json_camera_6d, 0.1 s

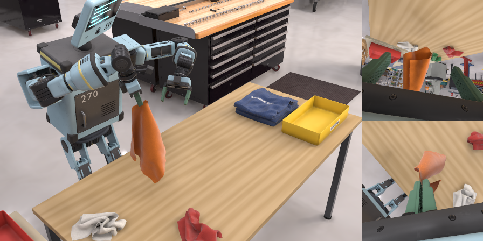R -163 -73 1466, 25 70 67, 33 59 -74, 3. L -35 -97 1819, -25 93 -26, 94 16 -31, 110. Base. Camera 1138, -2 -86 -51
{"right": {"position": [-0.163, -0.073, 1.466], "rotation": [0.911, -0.403, 0.086, 0.329, 0.588, -0.738], "gripper": 0.003}, "left": {"position": [-0.035, -0.097, 1.819], "rotation": [0.248, 0.317, 0.916, 0.937, 0.161, -0.309], "gripper": 0.110}, "base": [0.000, 0.000, 0.000]}

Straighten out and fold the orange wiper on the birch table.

{"right": {"position": [-0.163, -0.070, 1.469], "rotation": [0.961, -0.277, 0.021, 0.194, 0.618, -0.762], "gripper": 0.005}, "left": {"position": [-0.035, -0.097, 1.819], "rotation": [0.248, 0.317, 0.916, 0.937, 0.161, -0.310], "gripper": 0.110}, "base": [0.000, 0.000, 0.000]}
